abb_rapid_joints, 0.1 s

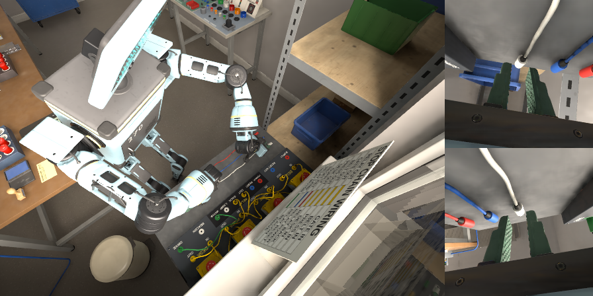R joints 106 10 -122 88 95 -105 14, 380 -180 34, -31 -70 -64, 92 -40 0, 20. L joints 108 22 -124 81 49 -86 -44, 595 292 36, 37 66 -65, -87 49 1, 20. Torso joints 429. Base. Camera 645 -311 983, -23 44 -87, 90 44 -1
T_ROB_R: MoveAbsJ [105.9,9.7,-121.8,87.8,94.8,-105.4,14.2], vmax, fine, tool0;
T_ROB_R: g_MoveTo 20.3;
T_ROB_L: MoveAbsJ [108.4,22.1,-124.3,81.2,49.4,-86.0,-43.9], vmax, fine, tool0;
T_ROB_L: g_MoveTo 20.3;
Set_torso [429.2];
Set_base [0.0,0.0,0.0];

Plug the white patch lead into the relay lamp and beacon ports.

T_ROB_R: MoveAbsJ [105.7,11.1,-123.6,89.0,94.6,-103.7,14.6], vmax, fine, tool0;
T_ROB_L: MoveAbsJ [107.7,23.9,-125.0,81.3,46.5,-83.0,-45.5], vmax, fine, tool0;
Set_base [0.1,0.0,0.0];
